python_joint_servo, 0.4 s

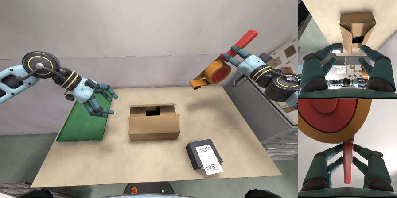R joints 66 93 -71 117 -26 -12 55, 591 -366 401, 97 23 -1, -20 84 50, 15, tips 19 -14 130, 19 17 130, -19 17 130, -19 -14 130. L joints 69 72 -59 123 -66 76 49, 393 149 296, 0 -57 -82, 100 -1 0, 60, tips 19 38 131, 19 -38 131, -19 -38 131, -19 38 131. Torso joints 764. Base. Head 0 50. Camera 132 -7 640, 65 0 -76, 0 -100 0
right.servo_j([1.146, 1.621, -1.243, 2.045, -0.455, -0.216, 0.958])
right.gripper.move(0.015)
right.move_thumb(0.019, -0.014, 0.130)
right.move_index(0.019, 0.017, 0.130)
right.move_middle(-0.019, 0.017, 0.130)
right.move_ring(-0.019, -0.014, 0.130)
left.servo_j([1.205, 1.255, -1.023, 2.152, -1.161, 1.323, 0.856])
left.gripper.move(0.060)
left.move_thumb(0.019, 0.038, 0.131)
left.move_index(0.019, -0.038, 0.131)
left.move_middle(-0.019, -0.038, 0.131)
left.move_ring(-0.019, 0.038, 0.131)
torso.move(0.764)
base.move(0.000, 0.000, 0.000)
head.move(0.000, 0.865)

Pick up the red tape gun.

right.servo_j([1.148, 1.618, -1.246, 2.033, -0.468, -0.208, 0.976])
right.gripper.move(0.000)
right.move_thumb(0.019, 0.014, 0.114)
right.move_index(0.019, -0.024, 0.102)
right.move_middle(-0.019, -0.024, 0.102)
right.move_ring(-0.019, 0.026, 0.102)
left.servo_j([1.208, 1.241, -1.026, 2.147, -1.168, 1.325, 0.866])
base.move(-0.030, 0.104, -0.100)
